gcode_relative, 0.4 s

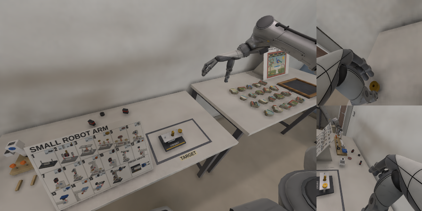R 619 -427 353, -9 25 -96, 49 85 17, 104, tips 9 -10 133, 25 112 135, 6 113 135, -11 113 131. L 536 778 31, 2 3 -100, -58 -82 -3, 34, tips 14 -26 134, 25 -76 136, 7 -76 136, -11 -44 71. Base. Camera 138 -16 637, 74 -15 -66, -20 -98 0

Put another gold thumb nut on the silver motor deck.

T2 G91 G1 X-0.8 Y-0.1 Z-11.7
